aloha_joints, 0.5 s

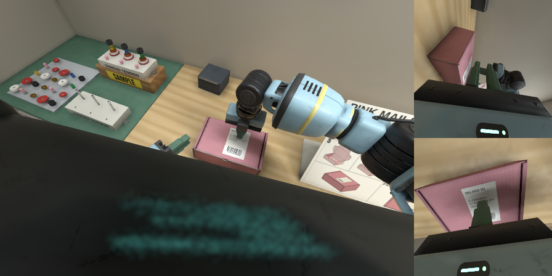R joints 82 11 -86 84 70 -88 77, 452 -4 102, 0 0 -100, -7 -100 0, 0. L joints 10 57 -55 128 110 35 14, 362 163 131, 88 -47 -9, 9 -3 100, 15. Torso joints 501. Base. Head 16 58. Camera 102 19 611, 51 14 -85, 27 -96 0
[0.183, 0.988, -0.959, 2.237, 1.925, 0.606, 0.243, 0.14, 1.423, 0.199, -1.500, 1.467, 1.228, -1.534, 1.337, 0.00, 0.501, 0.000, 0.000, 0.000, 0.271, 1.014]

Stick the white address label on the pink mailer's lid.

[0.171, 1.073, -0.925, 2.239, 1.876, 0.592, 0.364, 0.14, 1.377, 0.204, -1.523, 1.496, 1.189, -1.510, 1.369, 0.01, 0.501, 0.000, 0.000, 0.000, 0.271, 1.013]
